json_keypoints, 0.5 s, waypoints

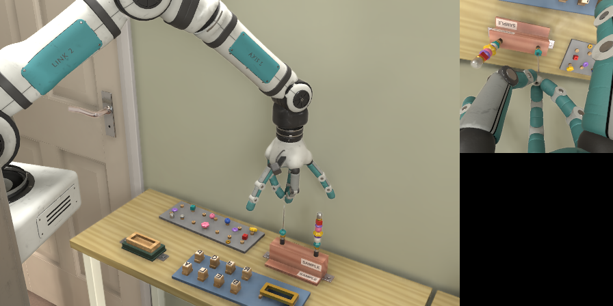R 488 -443 191, 1 -1 -100, 86 51 1, 10, tips 0 -12 147, 97 -32 141, 8 11 146, -7 11 147, -98 -32 140. Base. Camera -585 -613 832, 86 25 -44, 28 -96 0
{"arm": {"points": [486.8, -442.7, 310.8, 475.0, -450.9, 190.7, 500.8, -435.8, 190.9], "thumb": [0.0, -12.2, 146.6], "index": [97.5, -32.0, 140.7], "middle": [8.2, 11.1, 146.3], "ring": [-7.1, 10.7, 147.2], "little": [-97.9, -31.9, 140.5]}, "base": [0.0, 0.0, 0.000]}

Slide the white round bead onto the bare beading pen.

{"arm": {"points": [483.3, -438.7, 282.1, 477.1, -445.5, 162.1, 494.4, -435.4, 162.3], "thumb": [0.0, -7.6, 144.8], "index": [97.1, -32.0, 140.9], "middle": [5.7, 8.5, 144.5], "ring": [-4.0, 6.0, 144.4], "little": [-98.0, -32.0, 140.4]}, "base": [-0.2, 0.2, 0.000]}
